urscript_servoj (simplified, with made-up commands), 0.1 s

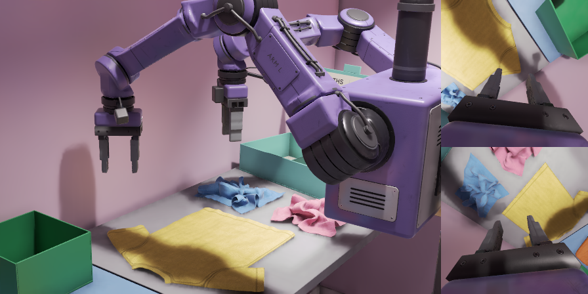R joints 118 26 72 96 -34 -101 46, 481 -58 223, -1 -1 -100, -77 64 0, 53. L joints 141 -5 -2 81 26 -71 -35, 580 223 192, 0 0 -100, 80 60 0, 52. Torso joints 720. Base. Camera -324 1159 625, 54 -79 -29, -82 -57 2
right: servoj([2.0624, 0.4484, 1.2636, 1.6699, -0.5867, -1.7655, 0.8003])
right: rq_move(112)
left: servoj([2.4577, -0.0944, -0.0334, 1.4056, 0.4508, -1.2428, -0.6033])
left: rq_move(113)
set_torso([0.720])
set_base([0.000, 0.000, 0.0000])

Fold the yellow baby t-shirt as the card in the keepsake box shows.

right: servoj([1.9244, 0.4224, 1.2882, 1.6020, -0.7236, -1.7275, 0.5763])
right: rq_move(118)
left: servoj([2.3309, -0.0842, 0.0099, 1.2990, 0.3895, -1.2139, -0.7598])
left: rq_move(120)
